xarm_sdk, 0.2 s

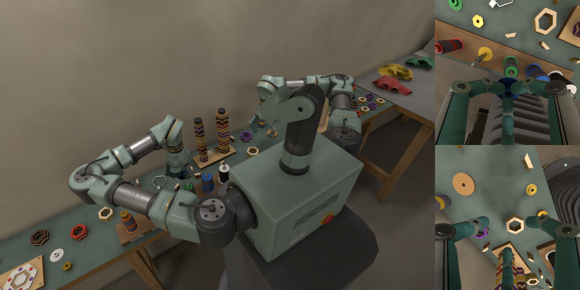R 454 -282 140, -1 1 -100, -49 87 1, 66, tips 0 -41 143, 35 20 143, -35 21 143. L 396 173 176, 0 0 -100, 76 -65 0, 12, tips 0 14 132, 12 -7 132, -13 -7 132. Base. Camera -229 330 924, 64 -33 -69, -52 -85 -7
right.set_servo_cartesian([453.6, -282.2, 139.8, 179.6, -0.1, -150.5])
right.set_gripper_position(395)
right.move_thumb(0.0, -41.1, 142.9)
right.move_index(35.5, 20.5, 143.4)
right.move_middle(-35.5, 20.6, 142.7)
left.set_servo_cartesian([395.9, 173.4, 176.2, -179.9, 0.0, 49.5])
left.set_gripper_position(73)
left.move_thumb(0.0, 14.2, 131.5)
left.move_index(11.7, -6.7, 131.9)
left.move_middle(-13.1, -6.7, 131.7)
base.move(0.0, 0.0, 0.0)

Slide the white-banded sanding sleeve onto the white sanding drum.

right.set_servo_cartesian([465.8, -349.4, 133.2, 179.9, -0.1, -150.5])
right.set_gripper_position(394)
right.move_index(35.3, 20.5, 143.4)
right.move_middle(-35.3, 20.6, 143.3)
left.set_servo_cartesian([393.4, 111.1, 175.5, -180.1, 0.3, 49.5])
left.set_gripper_position(0)
left.move_thumb(0.0, 10.1, 128.9)
left.move_index(3.9, -3.4, 126.9)
left.move_middle(-4.4, -2.3, 126.1)
base.move(0.0, -0.2, 0.0)
